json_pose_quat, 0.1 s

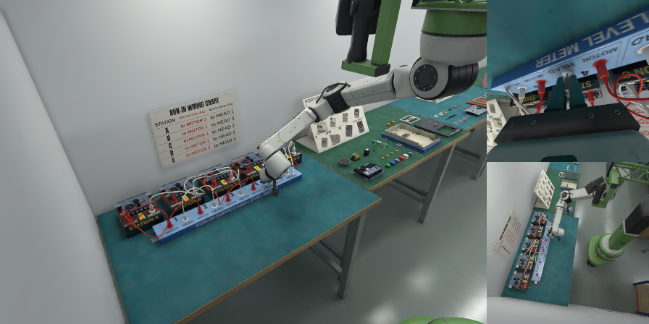R 819 197 61, 62 -18 -76, 29 96 0, 12. Base. Camera -19 802 812, 73 -43 -53, -54 -84 -5
{"arm": {"position": [0.819, 0.197, 0.061], "rotation": [0.341, 0.137, 0.929, -0.049], "gripper": 0.012}, "base": [0.000, 0.000, 0.000]}

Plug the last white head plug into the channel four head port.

{"arm": {"position": [0.819, 0.196, 0.050], "rotation": [0.339, 0.136, 0.930, -0.050], "gripper": 0.000}}
